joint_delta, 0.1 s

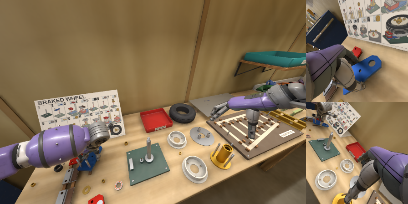R joints 57 64 -7 120 89 -89 -6, 424 -267 1106, 0 0 -100, 71 70 0, 96, tips 15 -12 123, 21 106 124, 4 106 125, -13 107 122. L joints 80 53 -81 106 45 -108 135, 433 317 859, -8 -1 -100, -10 -100 2, 55, tips 14 -12 124, 24 -81 125, 6 -83 125, -10 -43 56. Torso joints 464. Base. Head 1 33. Camera 160 2 1372, 84 2 -54, 2 -100 0

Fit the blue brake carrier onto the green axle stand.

R498500500499499501499500t500500500i500500500m500500500r500500500 L536496506534512469474485t501479497i499511499m500511498r500500500 B500500500 E501499
